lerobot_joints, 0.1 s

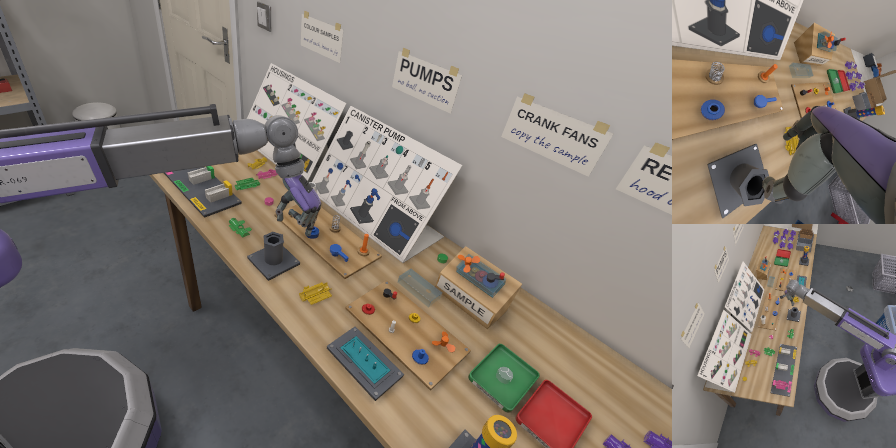R joints 41 95 219 -21 -83 31, 562 -514 129, -27 21 -94, 22 -94 -27, 37, tips 15 9 122, 15 86 123, 7 36 86, -9 31 78, -18 32 70. Torso joints 589. Base. Camera -54 -938 745, 69 35 -63, 52 -85 10
{"j1.pos": 40.8, "j2.pos": 95.1, "j3.pos": 218.7, "j4.pos": -21.0, "j5.pos": -83.3, "j6.pos": 30.7, "grip.pos": 40, "thumb_x.pos": 14.9, "thumb_y.pos": 9.0, "thumb_z.pos": 122.0, "index_x.pos": 15.2, "index_y.pos": 85.9, "index_z.pos": 122.7, "middle_x.pos": 6.7, "middle_y.pos": 35.8, "middle_z.pos": 86.3, "ring_x.pos": -8.7, "ring_y.pos": 31.3, "ring_z.pos": 78.3, "little_x.pos": -18.5, "little_y.pos": 32.2, "little_z.pos": 69.9, "t1.pos": 588.6, "forward.pos": 0.0, "left.pos": 0.0, "turn_left.pos": 0.0}

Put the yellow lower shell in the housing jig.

{"j1.pos": 42.1, "j2.pos": 94.1, "j3.pos": 234.8, "j4.pos": -25.7, "j5.pos": -84.1, "j6.pos": 40.2, "grip.pos": 39, "thumb_x.pos": 15.0, "thumb_y.pos": 9.5, "thumb_z.pos": 122.0, "index_x.pos": 15.2, "index_y.pos": 85.7, "index_z.pos": 122.7, "middle_x.pos": 5.9, "middle_y.pos": 35.1, "middle_z.pos": 85.7, "ring_x.pos": -8.8, "ring_y.pos": 31.5, "ring_z.pos": 77.2, "little_x.pos": -18.2, "little_y.pos": 32.4, "little_z.pos": 70.3, "t1.pos": 588.6, "forward.pos": 0.0, "left.pos": -0.1, "turn_left.pos": 0.0}
